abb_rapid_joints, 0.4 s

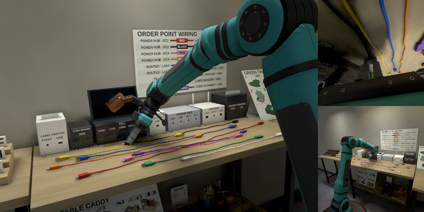R joints -7 18 96 39 62 -94, 819 223 17, 6 57 -82, -99 11 0, 12. Camera -97 413 330, 93 -32 -19, -34 -94 -5
MoveAbsJ [-7.4,18.2,96.3,38.9,62.2,-94.3], vmax, fine, tool0;
g_MoveTo 11.7;

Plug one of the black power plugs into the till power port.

MoveAbsJ [-7.4,16.3,96.0,38.2,61.8,-89.6], vmax, fine, tool0;
g_MoveTo 0.0;
